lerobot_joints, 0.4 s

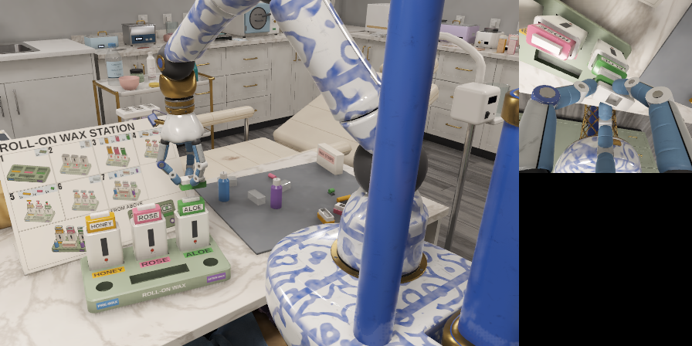R joints -44 29 -33 104 17 54 108, 481 139 206, -2 -3 -100, -24 -97 3, 23, tips 0 -20 146, 16 9 147, -18 10 146. Torso joints 585. Base. Camera -368 572 622, 74 -55 -39, -59 -80 1
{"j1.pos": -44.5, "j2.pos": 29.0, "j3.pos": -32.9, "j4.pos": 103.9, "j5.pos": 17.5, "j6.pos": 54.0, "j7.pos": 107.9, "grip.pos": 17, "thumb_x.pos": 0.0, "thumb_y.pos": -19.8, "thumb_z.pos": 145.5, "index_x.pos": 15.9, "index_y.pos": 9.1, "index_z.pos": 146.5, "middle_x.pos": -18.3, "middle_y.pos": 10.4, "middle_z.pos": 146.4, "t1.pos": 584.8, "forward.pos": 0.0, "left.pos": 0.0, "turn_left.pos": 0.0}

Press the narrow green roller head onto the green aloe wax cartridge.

{"j1.pos": -43.3, "j2.pos": 31.8, "j3.pos": -31.4, "j4.pos": 104.4, "j5.pos": 19.4, "j6.pos": 50.5, "j7.pos": 106.3, "grip.pos": 5, "thumb_x.pos": 0.0, "thumb_y.pos": -7.8, "thumb_z.pos": 140.2, "index_x.pos": -3.1, "index_y.pos": -1.6, "index_z.pos": 135.6, "middle_x.pos": 0.8, "middle_y.pos": -0.3, "middle_z.pos": 136.4, "t1.pos": 584.8, "forward.pos": 0.0, "left.pos": 0.0, "turn_left.pos": 0.0}
